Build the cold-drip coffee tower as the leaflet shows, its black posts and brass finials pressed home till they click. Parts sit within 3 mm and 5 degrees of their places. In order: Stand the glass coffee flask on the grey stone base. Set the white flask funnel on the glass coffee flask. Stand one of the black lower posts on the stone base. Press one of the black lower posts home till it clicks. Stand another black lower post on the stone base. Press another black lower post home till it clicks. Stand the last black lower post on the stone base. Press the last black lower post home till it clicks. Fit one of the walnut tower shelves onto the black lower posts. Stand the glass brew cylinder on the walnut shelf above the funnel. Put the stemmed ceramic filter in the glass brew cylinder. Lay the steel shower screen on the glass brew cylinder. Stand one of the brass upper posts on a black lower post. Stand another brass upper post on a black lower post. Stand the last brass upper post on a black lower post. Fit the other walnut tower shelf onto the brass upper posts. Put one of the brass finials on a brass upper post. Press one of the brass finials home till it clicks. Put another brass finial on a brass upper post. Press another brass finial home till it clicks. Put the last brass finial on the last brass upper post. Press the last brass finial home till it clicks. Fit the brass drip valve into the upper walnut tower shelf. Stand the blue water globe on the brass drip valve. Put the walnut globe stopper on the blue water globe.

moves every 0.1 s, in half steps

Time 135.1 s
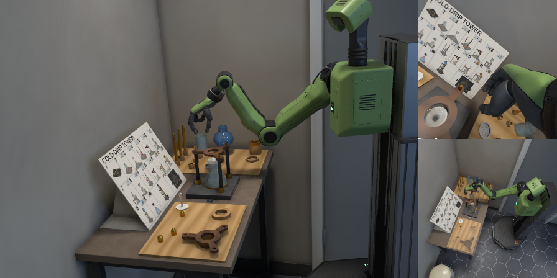C519 R478639683499600499401499513028t515526624i524569626m506569625r490540566e547649688

B534502546
R504498501 B522501530
B509500511
R507496504
hold
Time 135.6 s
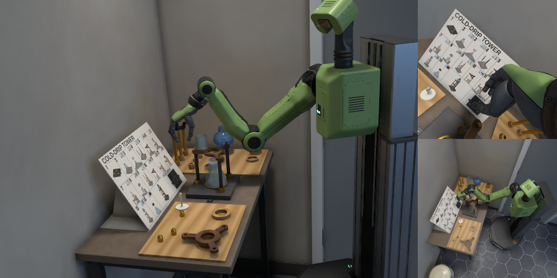C519 R465639667499600499400499503028t515526624i524569626m506569625r490540566e532649678

hold
hold
hold
hold
R500504516500506500500t500494500i500505499m500505500
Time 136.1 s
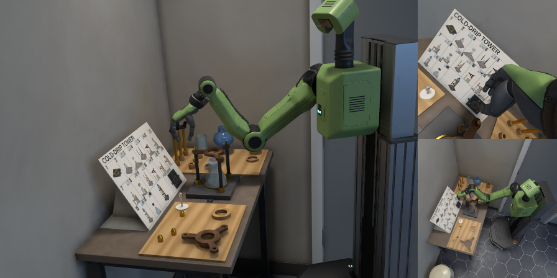C519 R465639667499600499400499504028t515526624i524569626m506569625r490540566e533649678

R499508535500514500500t500486500i500514499m500514500
R499512551500520500500t500479500i500521500m500520500
R501516566500526500500
R502518577501530498500m500508500
R503518583501534498500
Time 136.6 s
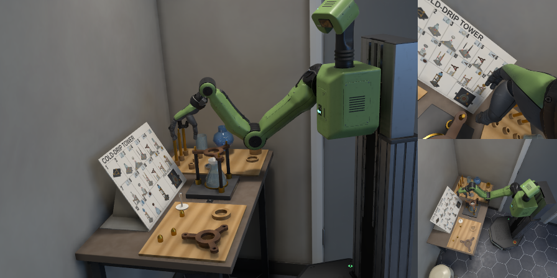C519 R465643682499600499403499524070t514504624i524590625m506589625r490540566e535650689

R502518585501536498500
R504518586501534498500
R506516585502534501500
R506516585502534501500
R508516585501536498500
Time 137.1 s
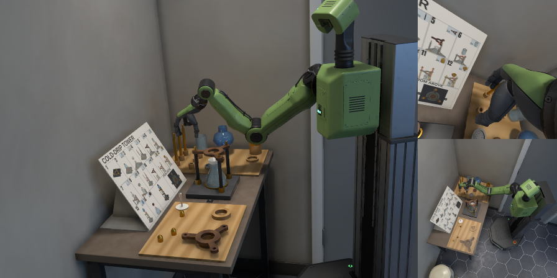C519 R466648705500600500416500555072t514503624i524590625m506590625r490540566e539650705

R508516585501536498500
R509518583502534501500
R511516584502534501500
R513516584502534501500
R512516586502536501500
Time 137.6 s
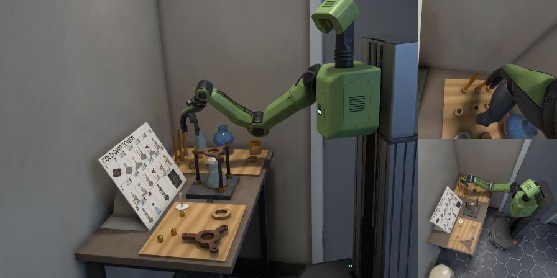C519 R468652728500600500439500579072t514503624i524590625m506590625r490540566e543647718

R512518586502536501500
R515518585502534501500
R517518585501534498500
R519518586500534500500
R520516582502534501500
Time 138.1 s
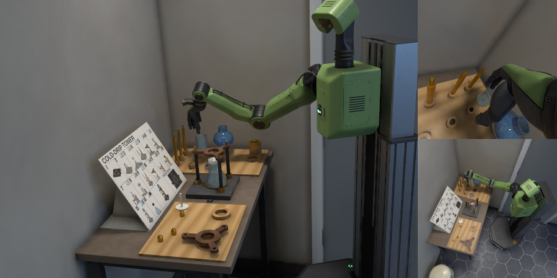C519 R472657752501600500469500595072t514503624i524590625m506590625r490540566e546642727

R521516578502532501500
R516514564499528502500
R514514549499522502500
R512508534500514500500
R509504521500510500500
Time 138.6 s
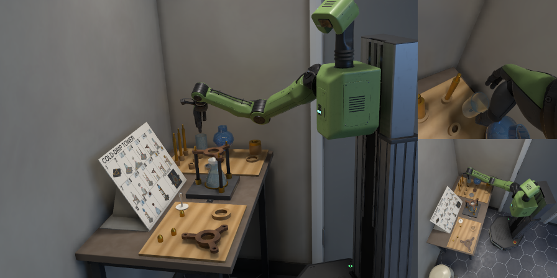C519 R476661768501600500492500600072t514503624i524590625m506590625r490540566e547638732

R504502509
hold
hold
R500518500
R500536500
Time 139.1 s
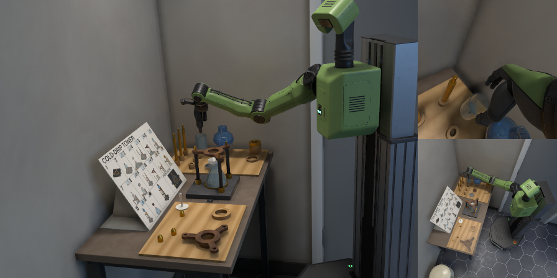C519 R476663769500600500494500600072t514503624i524590625m506590625r490540566e548638732

R501546498
R501546498
R501536498
R500524500
R500512500
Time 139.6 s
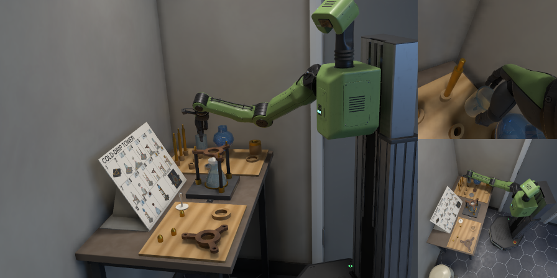C519 R476674769500600500494500600072t514503624i524590625m506590625r490540566e549642731

hold
hold
hold
Rt501507500i500495500m500495500
hold
Rt500506500i500495500m500495500
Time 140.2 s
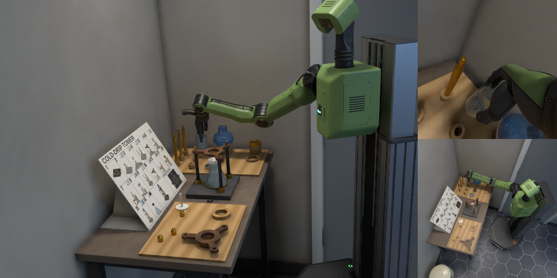C519 R476674769500600500494500600062t515509624i524586625m506586625r490540566e550642731

Rt500505500i500495500m500495500
Rt500505500i500495500m500495500
Ri500495500m500495500
Rt500499500i500495500m500495500
Rt500500501i500499500m500499500
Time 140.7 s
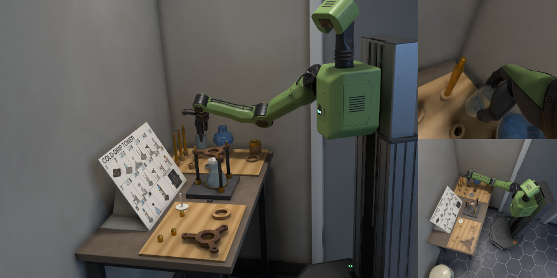C519 R476674769500600500494500600053t515511624i524579626m506579626r490540566e550642731

Rt500509500i500498500m500498499r500500499
Rt501518498i500495499m500495498r500500497
Rt501523496i499491499m500491498
Rt501520497r500500497
R500488500t501520497i499488499m500488498r500500497
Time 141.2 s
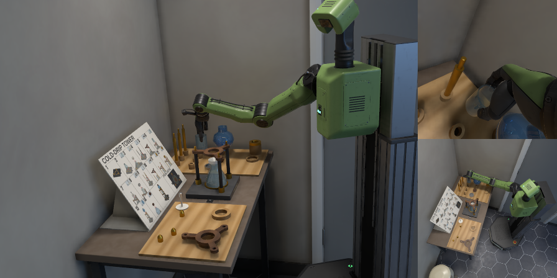C519 R476674769500600500494500600050t515515624i524580625m506580625r490540562e550642731

R500470500
R499454489502496501500r500500497
R496448468502488501500
R495454443502482499500t502521496m500490497r500501497
R495466418501476498500
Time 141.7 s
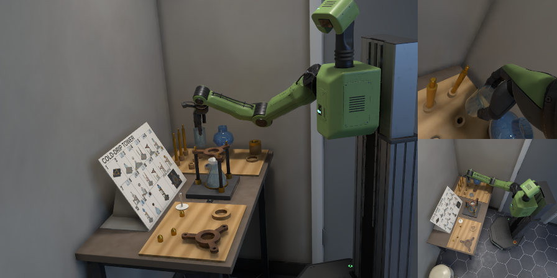C519 R475662760500600501484499599050t515514625i524579626m507579625r490541558e549641731

R497478412498474499500
R496486420498476499500m499490498r500501499
R498494439498480499500
R499498456498486499500
R499498473498492499500m500490498r500501499
